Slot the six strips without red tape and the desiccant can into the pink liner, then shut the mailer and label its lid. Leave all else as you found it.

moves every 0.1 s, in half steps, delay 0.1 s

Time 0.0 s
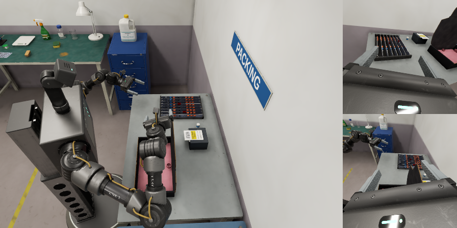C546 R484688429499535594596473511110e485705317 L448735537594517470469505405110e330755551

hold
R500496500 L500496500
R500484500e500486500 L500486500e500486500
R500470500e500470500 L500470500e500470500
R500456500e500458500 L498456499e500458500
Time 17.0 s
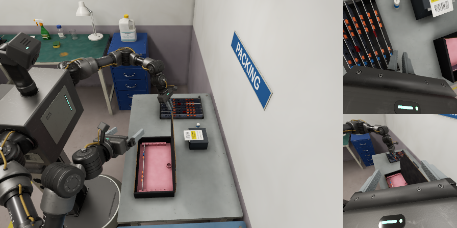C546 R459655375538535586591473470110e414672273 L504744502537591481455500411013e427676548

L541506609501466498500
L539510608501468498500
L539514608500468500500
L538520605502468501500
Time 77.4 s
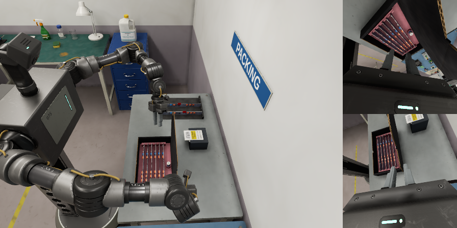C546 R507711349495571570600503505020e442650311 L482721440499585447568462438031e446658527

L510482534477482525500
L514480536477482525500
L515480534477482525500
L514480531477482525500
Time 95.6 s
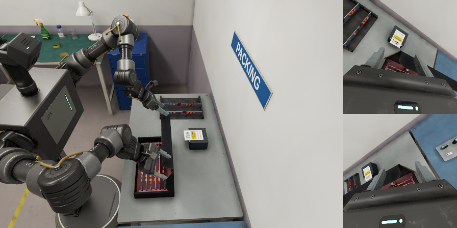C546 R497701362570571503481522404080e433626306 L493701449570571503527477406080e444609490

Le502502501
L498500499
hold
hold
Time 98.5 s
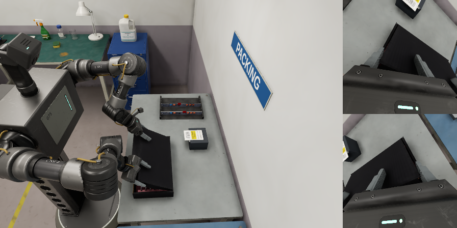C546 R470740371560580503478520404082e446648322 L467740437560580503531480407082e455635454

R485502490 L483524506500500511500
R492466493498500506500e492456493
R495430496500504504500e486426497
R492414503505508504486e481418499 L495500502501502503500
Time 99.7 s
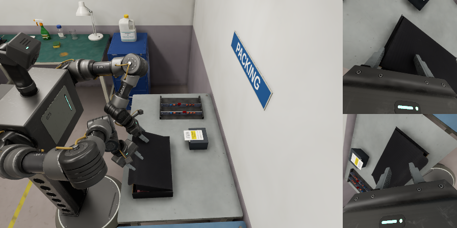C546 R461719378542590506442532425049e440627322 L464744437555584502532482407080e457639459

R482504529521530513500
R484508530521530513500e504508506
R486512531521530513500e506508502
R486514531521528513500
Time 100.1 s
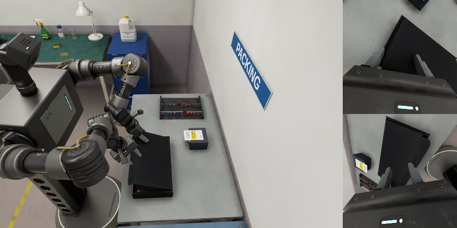C546 R457720384536593511424536446045e440628323 L464744437555584502532482407080e457638459

R486518531521528513500
R487522533523530513500
R489526534523530513500
R490532537521530513500
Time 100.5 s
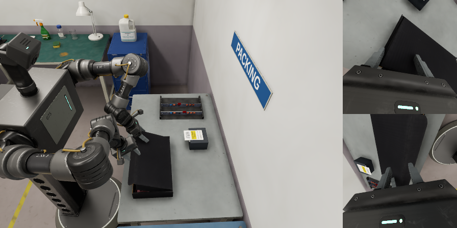C546 R454724391531593519412535469045e442632324 L464744438555584502532482407080e457638459

R493544538521528513500
R499554540520526510500
R503552531514518508500
R506542522507510503500
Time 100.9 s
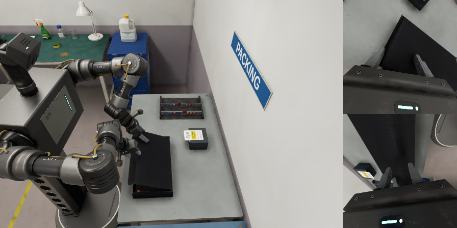C546 R454735400527592527405530493045e446647326 L464744438555584502532482407080e457638459

R505524510
hold
hold
hold
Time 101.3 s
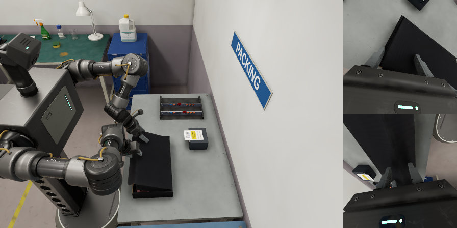C546 R454738401528592527405530495045e447650327 L464744438555584502532482407080e457638459

R500498500499500508500
R498498499500500517500 L500500500
R496496500500500528500
R493496502498500533500e498490499
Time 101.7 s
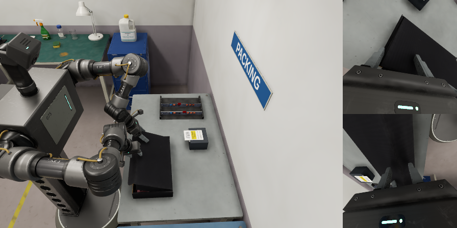C546 R454738401520594527403522495045e447650326 L464744438555584502532482407080e457638459

R492494503498500533500
R494498504499500530500 L499498502
R495512507498500521500 L499480504
R498526506 L500460504
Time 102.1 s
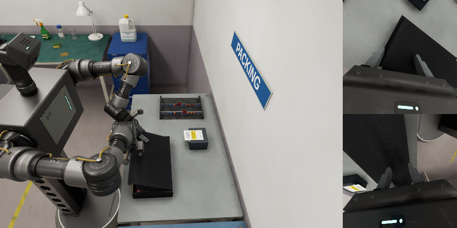C546 R453738402497597526400499495045e447650326 L464743438555584502532482407080e456637459

R498520506 L504438501
R499508502500500500500 L513426494499502502492
L536432480497506503500
L561448466493512506480e491466582
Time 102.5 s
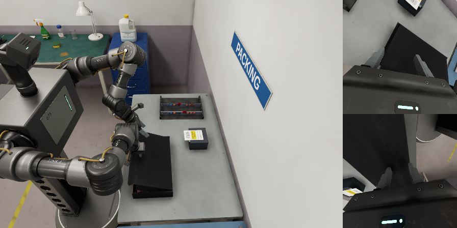C546 R453740402497597526400498495045e447652328 L465731437554584501531482407077e454627464

L580472456491516507500e502498582
L591492450489520506488e509524570
L590516445489522506500e516546547
L587532444491522507492
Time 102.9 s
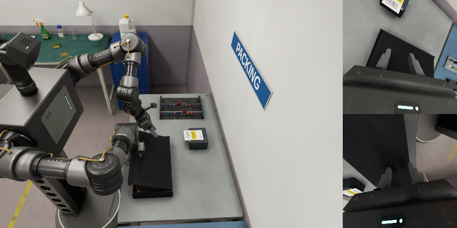C546 R453740402497597525400498495045e447651327 L482726427549586490520477405048e454625480

L578546443491522507500
L571556440491520505500
L565564440491520505500
L559570437491520505500
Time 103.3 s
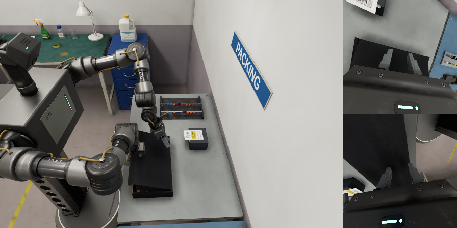C546 R453740402497597525400498495045e447651328 L498735415542588478507473404040e458638482

L549574440494520504500
L538582442494518504500e511588457
L518588455495514502500e507590466
R499502502 L499588470497508501500
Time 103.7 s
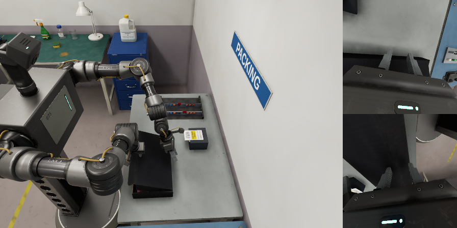C546 R453740402497597525400498495045e447651328 L508751403535588469496469405040e461654474

R500504500500500494500 L487570484499504502500
R504508501502500484500 L483546493
R504512500502500473500 L487522499
R506514500502500467500 L494508500
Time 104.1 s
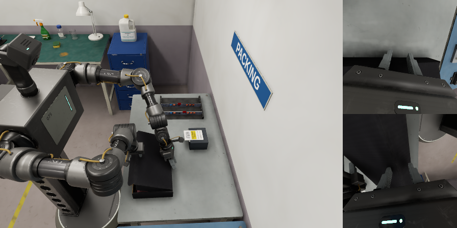C546 R453742402507596526400509495045e447652327 L505763400534588468493468405040e461667470

R508516501502500462500
R510518502502500462500 L500502500
R511522500501500464500
R513526501502500468500
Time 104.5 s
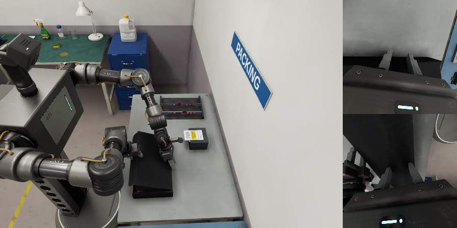C546 R455744402529592527405532495045e448655329 L505764400534588468493468406040e461667470

R514534501501500475500e507536516
R514538501501500481500e502538512
R501534498500502483500
R486528499500502483500
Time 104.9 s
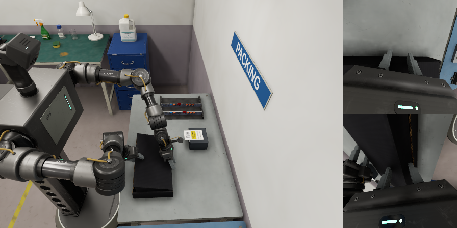C546 R456751403544585528412547495046e449661332 L505763400534588468493468406040e461667470

R477522499500500489500
R472522500
R475534497
R486536499
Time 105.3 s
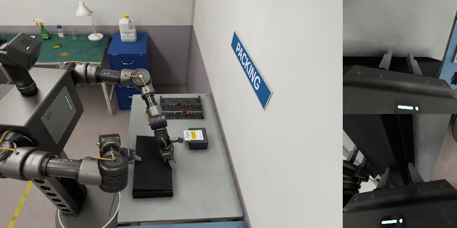C546 R452756402550582528415553496046e449669336 L505764400534588468493468406040e461667470

R494536498
R496534499
R498522499
hold
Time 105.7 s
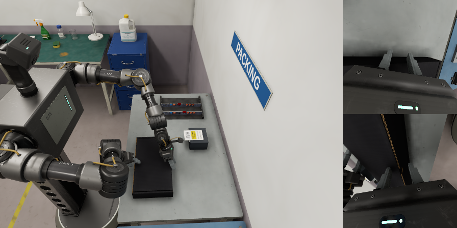C546 R451762402550582528415553496046e448674335 L505764400534588468493468406040e461667470

hold
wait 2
R498484499 L503478499
R498462499e506458513 L506452500
R500438500e507430520 L510428502501502498500
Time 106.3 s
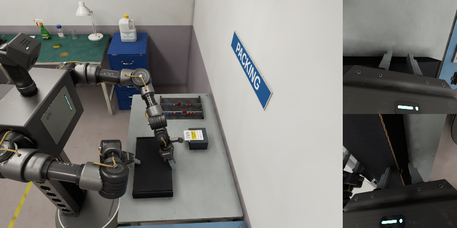C546 R451761402549582528415552496045e448674335 L506762400534589468493468405040e461666470

R499428502500500500500e508420523 L512418507503506497500
R499436502 L521420517511512494500
R500454500 L529432529520520488509
R501476498 L534450535525526486500
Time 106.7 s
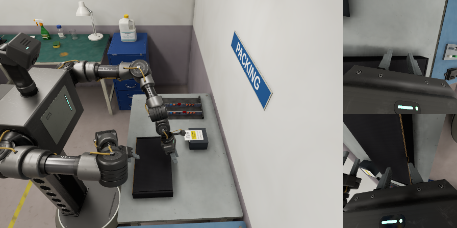C546 R451748402549582528415552496045e449660339 L509747402535589469488471405040e461654472

L532468534525528486515e497474497
L531478536527528487500e498488499
L530486540527526487508e499496502
L531492540527526487500e499500502
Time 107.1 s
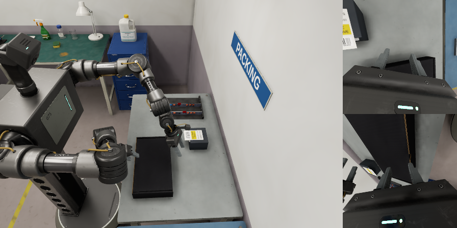C546 R451745402549582528415552496045e449657339 L515739409538590478468491406055e460647471

L530498540527528487505e501506503
L530504540527528487500e500502500
L529506541527528487500e502510505
L530506540526526489500e502514507
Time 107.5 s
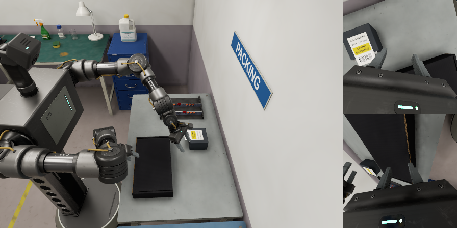C546 R451745402549582528415552496045e449657339 L522738418544589487450512414068e460647472

L526506538525524491500e502516507
L520504531521520491500e502512505
L513502520514514493500e500502504
L507500509
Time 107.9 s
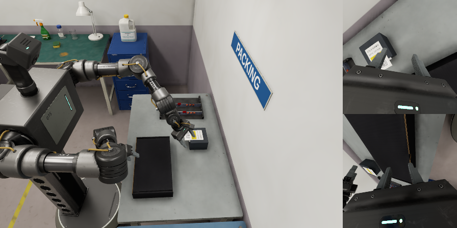C546 R451745402549582528415552496045e449657339 L527739425549587494437530428068e460650473

L502500501503502499500
hold
hold
B499500500
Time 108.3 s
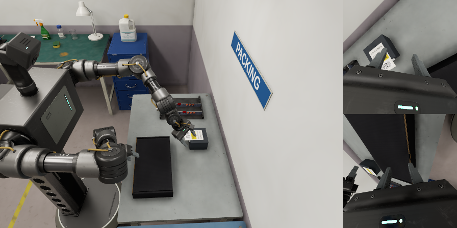C546 R451745402549582528415552496045e449657339 L528739426550586495436533431068e460650473

B490500500
B475500500
R493496502 B460500498
B452500497
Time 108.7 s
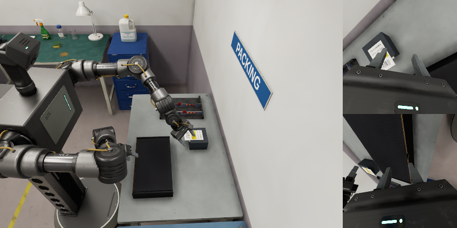C546 R448746403548583529415552495045e445657340 L525741428549587496436533431068e456650474

B451500497
B458500497
B473500498
L515514500
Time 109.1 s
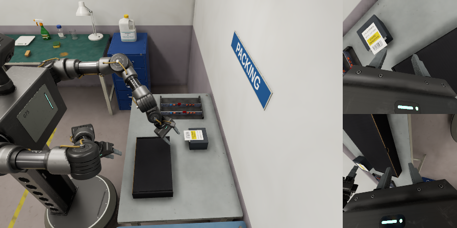C546 R425744405550582528415553495045e426656342 L502737429551586495436534431068e436650475

hold
hold
hold
hold
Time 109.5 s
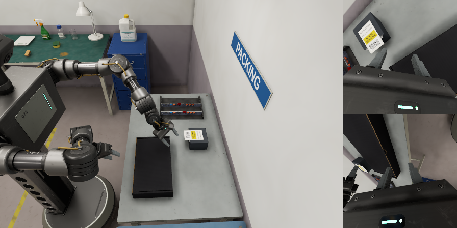C546 R426746404549583528415552496045e423657341 L504740428549587495435533431068e434650474

hold
hold
hold
hold
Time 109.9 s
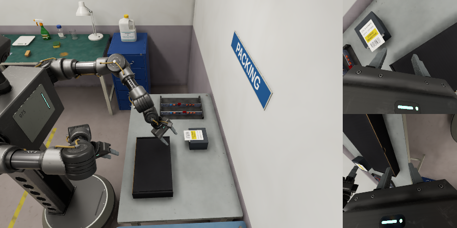C546 R424745405549582528415553496045e423657342 L501739429550586495436533431068e434650475

hold
L497494507505506498500
L502494516510512495500e500500511
L509494525516518491500e502504518
